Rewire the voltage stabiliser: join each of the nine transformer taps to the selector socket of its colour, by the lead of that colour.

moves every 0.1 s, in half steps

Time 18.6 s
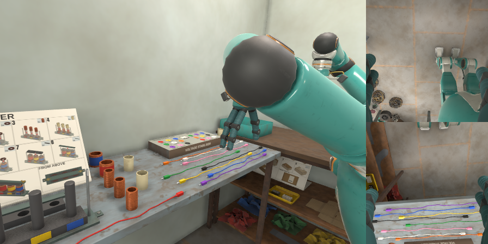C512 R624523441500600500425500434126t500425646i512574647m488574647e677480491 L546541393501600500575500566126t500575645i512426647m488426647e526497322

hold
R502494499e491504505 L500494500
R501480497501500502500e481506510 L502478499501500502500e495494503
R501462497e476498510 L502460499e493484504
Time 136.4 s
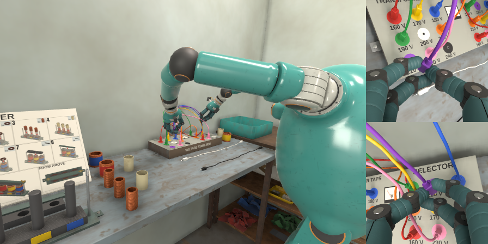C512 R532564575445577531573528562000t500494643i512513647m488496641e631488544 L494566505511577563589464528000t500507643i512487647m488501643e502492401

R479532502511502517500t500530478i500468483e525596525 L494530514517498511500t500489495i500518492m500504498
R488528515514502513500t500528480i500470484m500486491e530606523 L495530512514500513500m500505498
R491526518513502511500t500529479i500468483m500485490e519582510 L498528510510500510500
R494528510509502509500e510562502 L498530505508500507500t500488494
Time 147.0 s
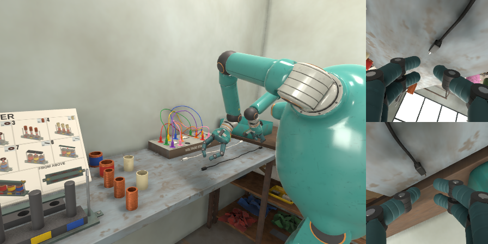C512 R621586554547573550459468586016t500483645i512516646m488516647e651503552 L535587476447573457582532453017t500517645i512483647m488484646e545483462

L502506499500500500500
L500502500
R500502500 L500502500
hold
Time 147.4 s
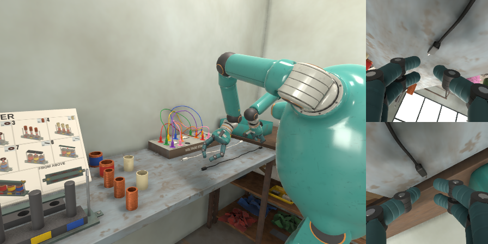C512 R621586554547573550459468586016t500483645i512516646m488516647e650504552 L535588476447573457582532453017t500517645i512483647m488484646e545485462

R500500500
R503504501 L498504496
R507510505499502498500 L494512492
R515522510 L492524489499502498500
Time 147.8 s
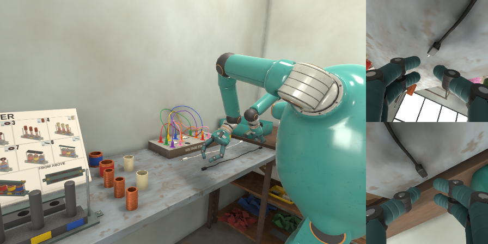C512 R622588554548573549460468586016t500483645i512516646m488516647e651504552 L534589475447573457582532453017t500517645i512483647m488484646e544485462

R516534514497504499500 L490534485e476532493
R515540512 L491538487e473540492
R511536508500502500500 L493536490e485534497
R507530505 L497530495500502500500
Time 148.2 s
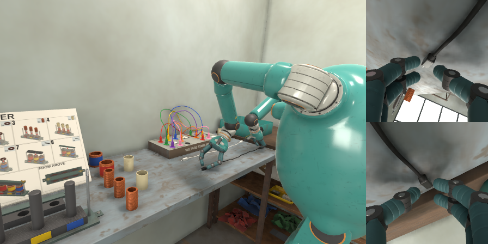C512 R625595557549573547462469587016t500483645i512516646m488516647e652509552 L533596473447573457582531452017t500517645i512483647m488484646e540492461

R501520502 L499520498
R500512500t500504500i500496500m500495500 L500512500t500497501i500505500m500504500
R498508501 L498512501
Rt500503501i500496500m500495500 Lt500498501i500505500m500504500
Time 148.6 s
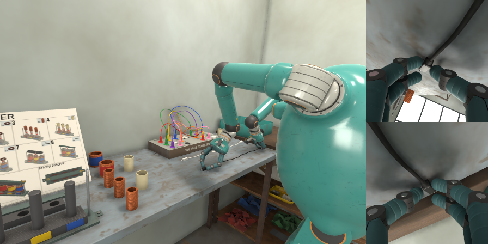C512 R625597556549573547462469587009t500487644i512513646m488513647e652510552 L533598472447573457582531451008t500511644i512486647m488487646e540494461

Rt500502501i500496500m500495500 Lt500498501i500506499m500504500
Rt500497501i500496500m500495500 Lt500503501i500501499m500504500
Ri500501500m500495500 Lm500504500
Ri500501500m500494500 Lt500504501m500505500
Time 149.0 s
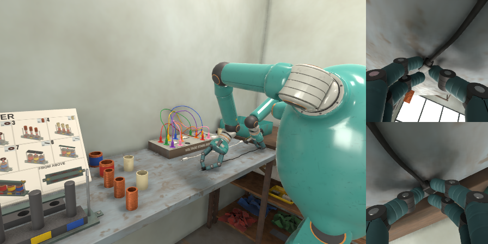C512 R625597557549573547462469587005t500488644i512513647m488508647e652511552 L533598472447573457582531452005t500511644i512487646m488491646e540494461

R499502503t500512495i500490496m500490495 Lm500505500
Rt500525487i500478490m500482489 Li500499500m500505500
Rt500533478i500471484m500475483 Lt500491497i500509497m500509496
Rt500529480i500470483m500480487 Lt500478488i500520491m500519489
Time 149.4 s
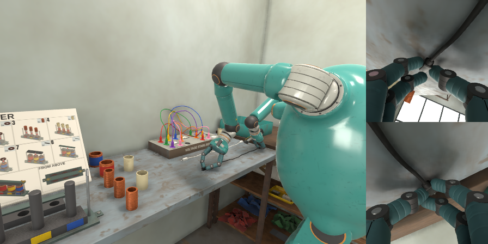C512 R625597557549573548462469587000t500494642i512512646m488497641e652511552 L533598472447573457582531451003t500510644i512488646m488494646e540494461

R497492504t500527482i500469483m500483490 L498496501t500468479i500527485m500526483
R497474504m500485491 L498478501i500527486m500522487
R493446508498502505500t500524485i500470484m500487492 L494450506506496499500t500475484m500515491
R488426511494506514500t500519490i500474487m500491495 L490426507516490496500t500481489i500524488m500510494
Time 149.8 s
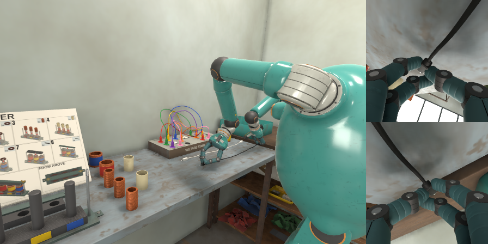C512 R624590558547575546463469588000t500494642i512513647m488497641e654507553 L532591473448575459583532454000t500506641i512487646m488503641e539489460

R483422516491508521500t500514494i500478490m500495497e546436505 L487420509524484494500t500487494i500521491m500506497
R478428518489510526500t500508497i500482493m500499500 L482426514528482494500t500493497i500516493m500502499
R475438520489510526500t500509496m500498499 L480438517530482493500
R472446524490510528500t500510495 L478446518530482493500t500491496
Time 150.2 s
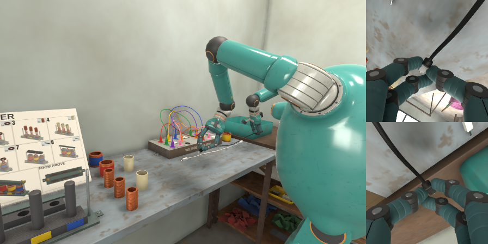C512 R619575561534586537476470592000t500492643i512513647m488499643e664495554 L528576477457585470589536473000t500508643i512487646m488501642e532473449

R470456525490510528500 L478454518530480493500
R467460527488512529500 L477458521531480495500e478460450
R464464526488510529500 L477464521531482495500e480466454
R464468526490510528500 L477468521530482493500e477476453
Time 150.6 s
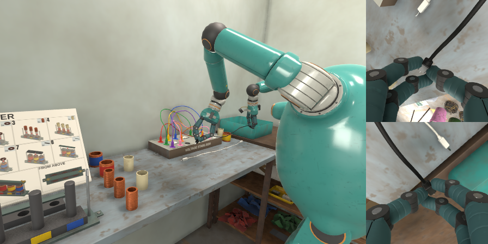C512 R611566567517595527489474596000t500492643i512513647m488499643e672490553 L524568481464592485593536495000t500508643i512487646m488501642e527465438

R464472526489510526500 L477474521529480491500e477484456
R462472527487510527500 L476470527530480493500
R460478528485510528500t500511495i500481491m500496498 L475478525529480491500
R459480529485512526500 L476480527528480489500
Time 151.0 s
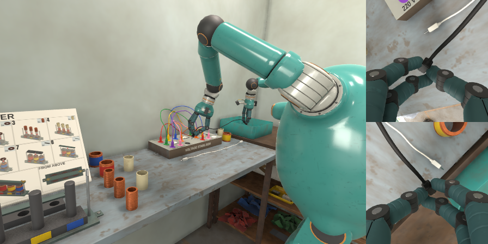C512 R602561572499599517502483599000t500492643i512513647m488499643e675490553 L519562487471596501595528516000t500508643i512487646m488501642e522462429

R456482528484512525500 L477482528527480488500
R452486525484512525500 L477484530526480489500
R448490525481512524500 L481488533526478489500
R444492523481514524500 L486490537525476487500
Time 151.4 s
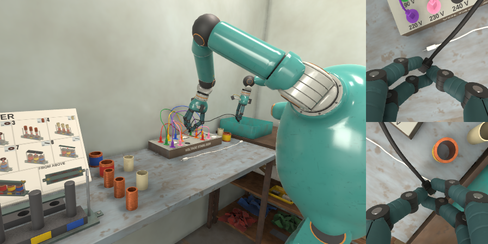C512 R591557578483598504513498599000t500492643i512512647m488499643e673492553 L514559495478596515592515536000t500508643i512487646m488501642e518463422

R441496517481514524500e470514503 L488494542525476487500
R437498513481516524500 L491496548525476487500
R432500509483516523500 L495500550526476489500
R431508503483516523500 L499506553526474489500
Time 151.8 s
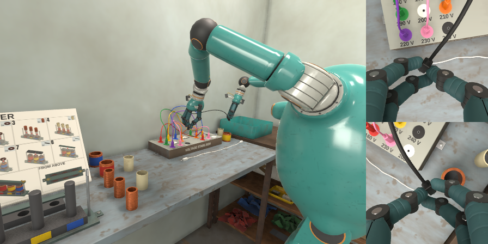C512 R576557580466594493523515596000t500492643i512512647m488499643e665496554 L513558505483594530584498554000t500508643i512487646m488501642e516466422

R430510501485516524500 L503508557527476490500
R430512496486516525500 L506510558526476493500e511508530
R431518494489516526500 L506516558528476497500e515506537
R433522493492516527500 L507520560529476498500e517510541
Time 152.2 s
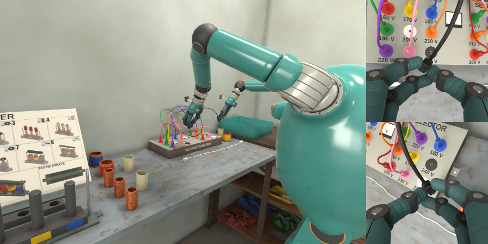C512 R561560579448585490530529591000t500492643i512512647m488499643e659503554 L514561518481588544573483566000t500508643i512487646m488501642e518468428

R442530492496514527500 L504528550530478500500t500488495i500518492m500506498
R452526494503512530500 L504526541532482506500t500490496i500517493m500504499
R464536496511508528500t500513494i500479490m500494497 L504536529531488511500t500489495i500518492m500506498
R473544501516504526500t500516492i500476488m500492496 L501542522526494515500t500485492i500521490m500508495
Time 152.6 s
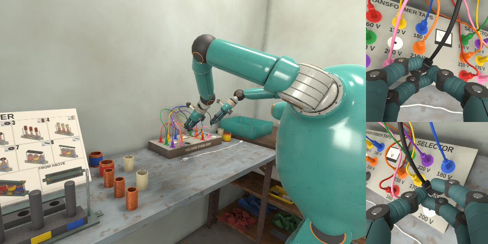C512 R551566578432573497531532590000t500492643i512512647m488498643e659511554 L515568526471575559567472569000t500508643i512488646m488502643e518475434

R480542501517500518500t500511495i500480491m500496498 L497540515522498516500t500490495i500517492m500504497
R491538500512500510500e501520497 L496536509515500510500e488550504
R497526499506500506500e499510498 L497524504m500503498e496528505
R500512500 L501510502t500489495m500504498
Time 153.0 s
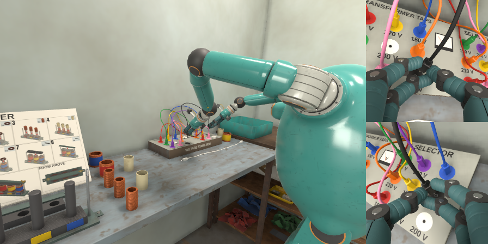C512 R548573579426568502528528592000t500492644i512512647m488498643e660516553 L514574528466568565568470567000t500508643i512488646m488502642e515486435

L500504500501500502500
hold
hold
hold
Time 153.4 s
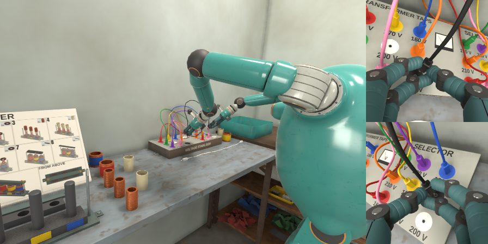C512 R548573579426568502528528592000t500492644i512512647m488498643e660516553 L514574528466568565568471567000t500508643i512488646m488502643e515487435

hold
hold
hold
hold
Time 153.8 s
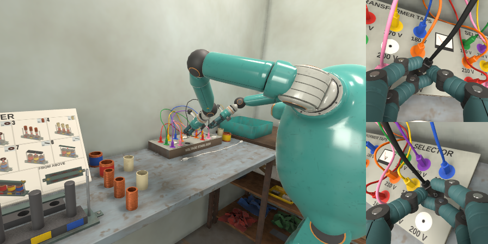C512 R548573579426568502528528592000t500492644i512512647m488498643e660516553 L514574528466568565568471567000t500508643i512488646m488502643e515487435

hold
hold
hold
R499506498504498498500 L501508497498502501500
R496512497505494497500 L503516496496504502500
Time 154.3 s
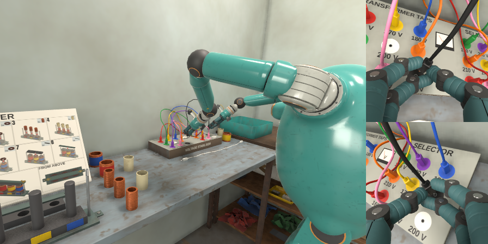C512 R548574578427568502527527592000t500492644i512512647m488498643e660516553 L514575528466568565569472566000t500508643i512488646m488502643e515487435

R496516497 L503524496496504502500
R499518498502498499500 L501528497496502502500
R499516498 L502524499
R500514500 L502516499
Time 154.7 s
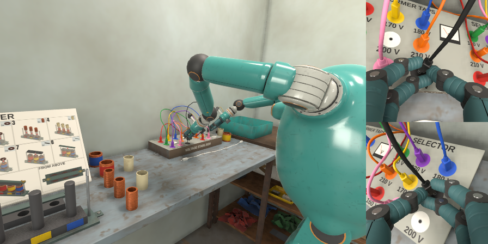C512 R548578578427569502526525593000t500492644i512512647m488498643e658518553 L514580528466569564570474566000t500508643i512488646m488502643e515490436

R500514500 L502514499
R500514500 L500514500
R500516500 L500514500
R500516500 L500516500
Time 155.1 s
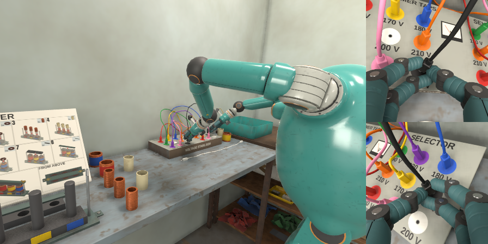C512 R548580578427568502526525593000t500492644i512512647m488498643e658520552 L515582528466569564571473566000t500508643i512488646m488502643e515493437

R500514500t500512494i500479489m500495497 L500516500t500486493i500520490m500507496
Rt500516492i500476487m500492495 Lt500482491i500523489m500510495
Rt500519490i500473485m500489494 Lt500479488i500525487m500512493
R500504500t500523487i500471483m500487492 Lt500476485i500528485m500514491
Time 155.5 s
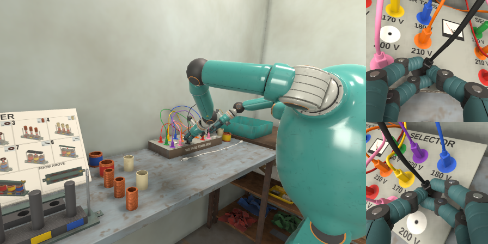C512 R548581578427568502526525593000t500492644i512512647m488497642e658521552 L515584528466569564570473566000t500508643i512488646m488504642e515494437

Rt500526484i500469481m500486491 Lt500473483i500530483m500516490
Rt500528481i500467479m500484489 Lt500472482i500531482m500516489
Rt500528482
Ri500466479m500485490 L499504498
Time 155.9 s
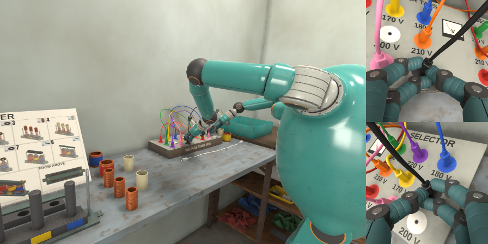C512 R548581578427568502526525593000t500493643i512512647m488495641e658521552 L515584528466569564570473566000t500507643i512488646m488505641e515494437

hold
hold
hold
hold
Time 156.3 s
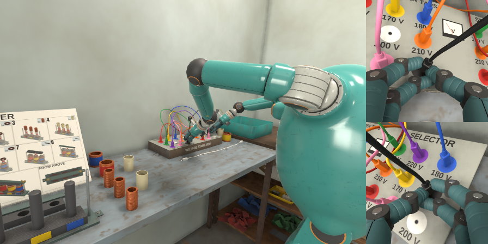C512 R548581578427568502526525593000t500493643i512512647m488495641e658521552 L515584528466569564570473566000t500507643i512488646m488505641e515494437

hold
hold
hold
hold
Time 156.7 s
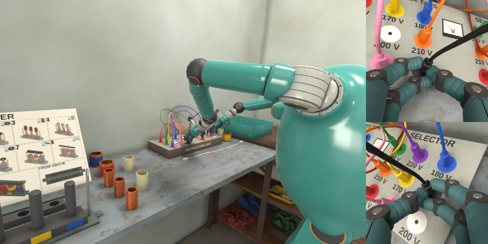C512 R548581578427568502526525593000t500493643i512512647m488495641e658521552 L515584528466569564570473566000t500507643i512488646m488505641e515494437

hold
hold
R500512500 L500512500e503504505
R500520500 L500520500e503510505
R500526500 L499528498e500518504
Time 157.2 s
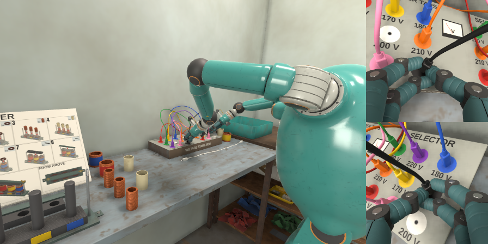C512 R548582578427568502526525593000t500493643i512512647m488495641e658522552 L515584528466568565571473566000t500507643i512488646m488505641e515494437

R500530500 L499532498e500520504
R501534502 L497534499
R500532500 L497536499t500471480i500529485
R502530499t500530479i500469483 L500532500
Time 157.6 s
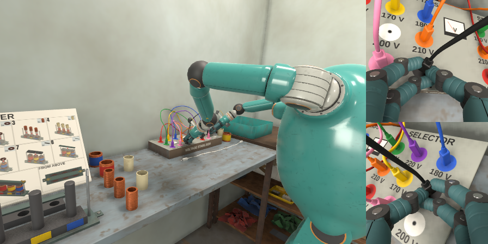C512 R548583578426567502526525593000t500493643i512512647m488495641e657523551 L514586528465568565571473566000t500507643i512488645m488505641e515496438

R502532499500498496500 L501532497
hold
hold
hold
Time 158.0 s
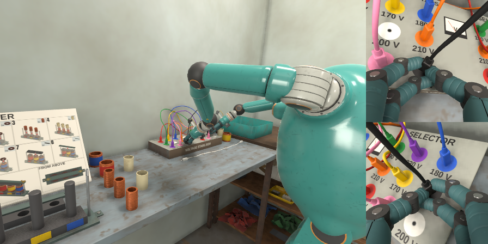C512 R547583578425567503525525594000t500494642i512512647m488495641e657524551 L514586528465567565571473565000t500506642i512488646m488505641e515497438

hold
hold
hold
hold
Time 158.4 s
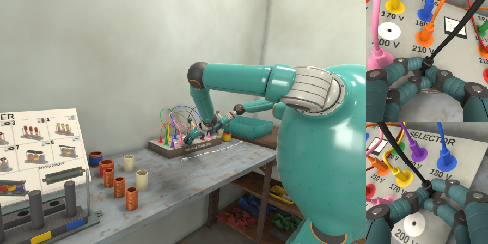C512 R547583578425567503525525594000t500494642i512512647m488495641e657524551 L514586528465567565571473566000t500506642i512488646m488505641e515497438

hold
hold
hold
hold
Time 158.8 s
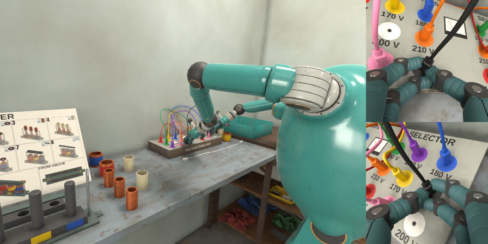C512 R547583578425567503525525594000t500494642i512512647m488495641e657524551 L514586528465567565571473565000t500506642i512488646m488505641e515497438

hold
hold
hold
hold
R503530501 L501526497
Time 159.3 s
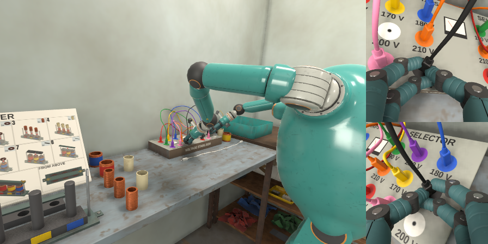C512 R547583578425567503525525594000t500494642i512512647m488495641e657524551 L514586528465567565571473565000t500506642i512488646m488505641e515497438

R503522501 L501520497
R503514501 L501512497
R503508501 L501508497
R503502501 L499504498
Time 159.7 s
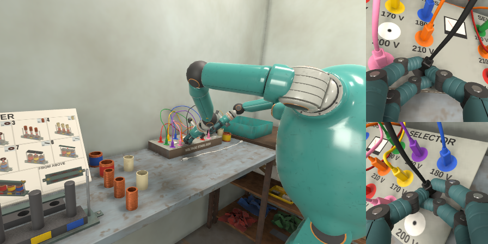C512 R548583578427568502525525593000t500494642i512513647m488495641e658523552 L514586528466568564570473566000t500506642i512487646m488505641e515496438

R503500501 L499500498
R503498501 L499498498
R503498501
hold
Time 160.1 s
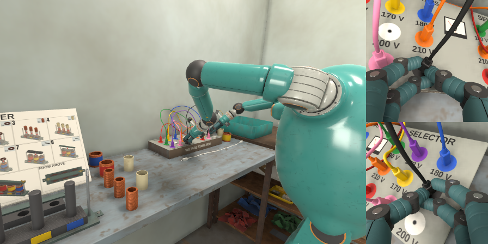C512 R548583578427569502525525594000t500494642i512513647m488495641e658522552 L514586528466569564570473566000t500505642i512487647m488505641e515495437

L501500497
hold
Rt500528481
Lt500473482i500531483
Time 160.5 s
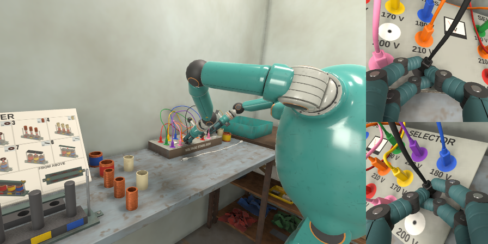C512 R548583578427569502525525594000t500495642i512513648m488495641e658522552 L514586528466569564570473566000t500505642i512487647m488505641e515495437

hold
hold
hold
hold
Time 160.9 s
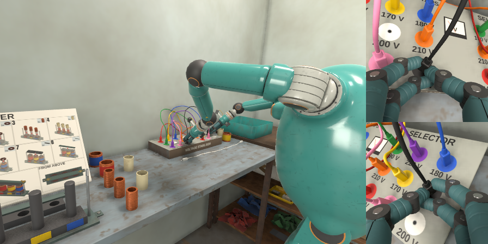C512 R548582578427569502525525594000t500495642i512513648m488495641e658522552 L514585528466569564570473566000t500505642i512487647m488505641e515495437

hold
hold
hold
hold
L501502497
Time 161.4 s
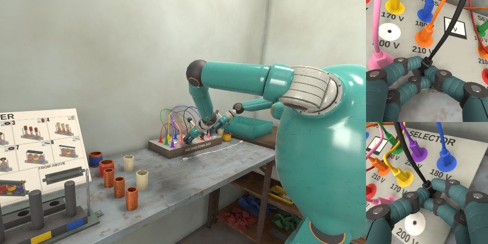C512 R548582578427568502525525593000t500495642i512513648m488495641e658522552 L514586528466569564570473566000t500505642i512487647m488505641e515495437

R502510499 L501512497
R502520499t500522487i500474487m500489493 L501520497t500479487i500525488m500512493
R504518500t500508496i500491497m500496498 Lt500493496i500509497m500504498
R504514498t500499500i500501500m500501500 L501514497t500501500i500499500m500499500
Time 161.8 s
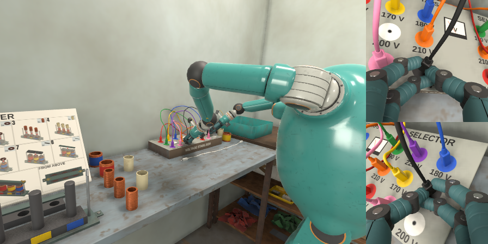C512 R548583578426568502525525594000t500493643i512513648m488496642e657523551 L514586528466568565570473566000t500507643i512487647m488504642e515497437

R502508499t500498500i500502500m500502500 L501508497t500502500i500498500m500498500
R502504499t500498500i500503500m500502500 L501504497t500502500i500496500m500498499
R502500499t500497500i500504500m500503500 L501500497t500503500i500496500m500496500
R502494499t500495501i500504499m500513503 L503496496t500505502i500496500m500487503e503490501
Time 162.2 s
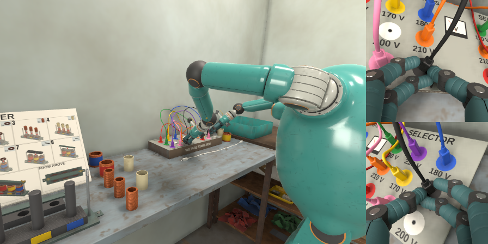C512 R548583578427568502526525593000t500490643i512517648m488498641e658523552 L514586528466569564570473566001t500510643i512482647m488501641e515496437

R511482499t500494502i500501499m500515504 L506484490t500506502i500499499m500485504e500480496
R520470499t500494502i500499499m500514504 L509470484498502501500t500506502i500502499m500486504e497466490
R524458499502498490500m500509502 L511458478489506501500m500491503e505444493
R524448499506494481500t500497501 L509450479480512504500t500503501e519420501
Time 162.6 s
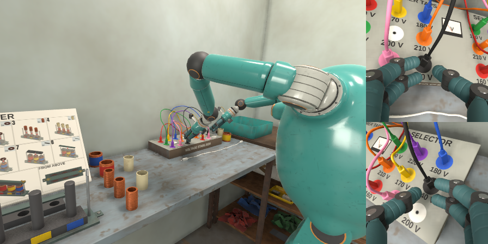C512 R552575578430571502526522594014t500484645i512517647m488514646e661518553 L516578524467572562573477565015t500516645i512483646m488486646e515489436

R522448499510490476500m500503501 L507452483473516505500i500501500m500497501e532416508
R524466499512490471500m500502501 L505468484469518505500e530434509
R522464502512490471500 L502468487467518506500e522452504
R521470500511490469500 L502474487467520506500e513472500
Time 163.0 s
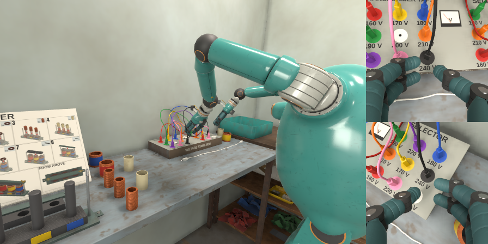C512 R557567578446584504522509597016t500483645i512517647m488516647e660506554 L517571521471583548582495557016t500517645i512484646m488484647e521474437

R521474500511490469500 L501476488467520506500e507484501
R522476499512490471500 L500480487467518506500e510486506
R525484500511490469500 L501488486465520507500
R526480502512490471500 L501486488468520508500
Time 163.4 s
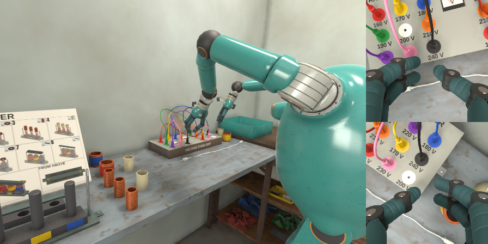C512 R563563578465593508515497599016t500483645i512517647m488516647e655499553 L517567518473591532589512544016t500517645i512484646m488484647e523471438

R525488500512490471500e476468493 L500490487467520506500
R527492499512490471500 L499496485467520506500
R528492501512490471500 L500498487467520506500
R530496500511490469500 L499500485468518508500
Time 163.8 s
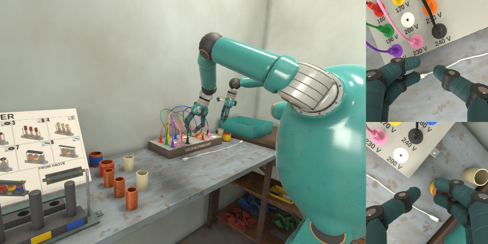C512 R569561579484598515505485599016t500483645i512517647m488516647e651494552 L517566514472595514593524526016t500517645i512484646m488484647e525472441

R530498500511490469500 L500502487468518508500
R530502500512490471500 L497506486468520508500
R532506501512490471500 L497510486467520506500
R534510500512490471500 L496512484467518506500
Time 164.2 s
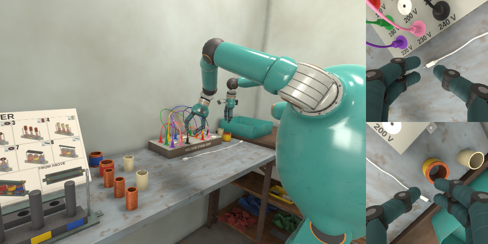C512 R576562579502597522495478597016t500483645i512517647m488516647e647491550 L516567511468595498594532508016t500517645i512484646m488484647e529475447

R534512500512490471500 L499514485468518508500
R534516500514490470500 L498518483468518508500
R536520499513490468500 L498522483468520508500
R536526499511490469500 L496524484468520508500
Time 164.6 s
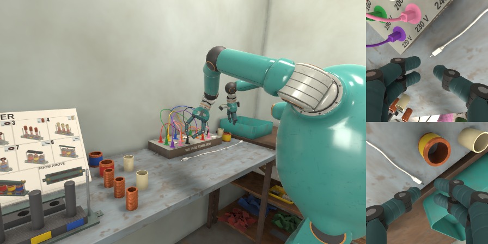C512 R585566579523591533480471594016t500483645i512517647m488516647e643492549 L515572506460589479591537483016t500517645i512484646m488484647e533481453

R537530501512490471500 L496528484468518508500
R537536501512490471500e478510493 L498532483467518506500
R534542500512490471500 L499536485469520505500
R531546499512490471500 L497540486470518507500
